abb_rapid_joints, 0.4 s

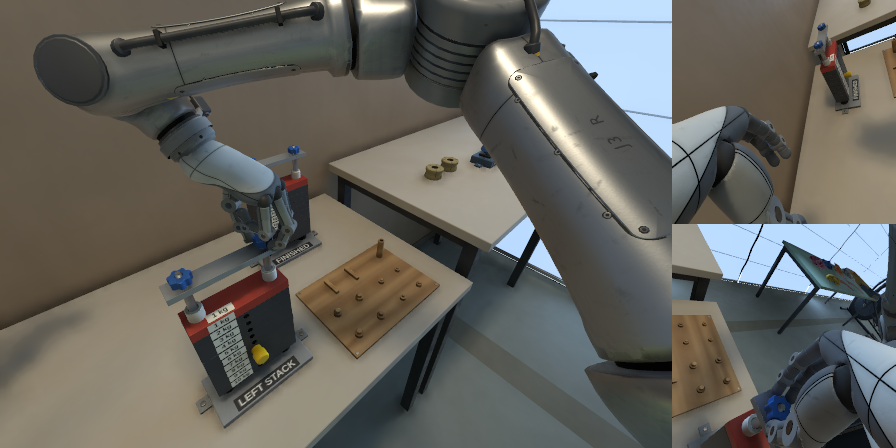R joints 119 25 -83 93 135 -115 -154, 493 29 303, 0 0 -100, -41 -91 0, 25, tips 15 29 134, 26 70 135, 7 70 135, -11 44 71. L joints 100 106 -76 119 110 -65 13, 535 419 372, -1 0 -100, -91 42 0, 62, tips 12 -12 134, 26 -90 135, 7 -90 135, -11 -43 71. Torso joints 616. Base. Head -11 36. Camera 141 -13 571, 79 -16 -59, -19 -98 0
T_ROB_R: MoveAbsJ [118.6,24.9,-82.7,92.8,134.7,-115.2,-154.2], vmax, fine, tool0;
T_ROB_R: g_MoveTo 25.1;
T_ROB_R: Set_thumb [15.0,28.6,134.2];
T_ROB_R: Set_index [25.6,69.6,135.5];
T_ROB_R: Set_middle [6.6,70.3,135.2];
T_ROB_R: Set_ring [-10.6,43.5,71.4];
T_ROB_L: MoveAbsJ [99.6,106.0,-75.7,119.0,109.6,-64.7,12.5], vmax, fine, tool0;
T_ROB_L: g_MoveTo 61.9;
T_ROB_L: Set_thumb [12.2,-11.8,133.8];
T_ROB_L: Set_index [25.9,-89.7,135.0];
T_ROB_L: Set_middle [7.2,-90.0,135.0];
T_ROB_L: Set_ring [-10.7,-43.2,71.1];
Set_torso [616.2];
Set_base [0.0,0.0,0.0];
Set_head [-10.9,35.8];

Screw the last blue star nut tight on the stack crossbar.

T_ROB_R: MoveAbsJ [118.5,25.0,-82.8,92.1,135.7,-114.8,-152.6], vmax, fine, tool0;
T_ROB_R: g_MoveTo 7.8;
T_ROB_R: Set_thumb [14.8,32.5,133.2];
T_ROB_R: Set_index [25.8,65.2,134.7];
T_ROB_R: Set_middle [6.6,66.6,134.5];
T_ROB_R: Set_ring [-10.6,43.5,71.5];
T_ROB_L: MoveAbsJ [99.6,106.0,-75.7,118.9,109.6,-64.7,12.4], vmax, fine, tool0;
T_ROB_L: g_MoveTo 61.5;
T_ROB_L: Set_thumb [11.7,-11.6,133.8];
T_ROB_L: Set_index [25.9,-89.6,135.0];
T_ROB_L: Set_middle [7.2,-90.7,134.9];
T_ROB_L: Set_ring [-10.8,-43.2,70.7];
Set_base [-0.1,-0.1,0.0];
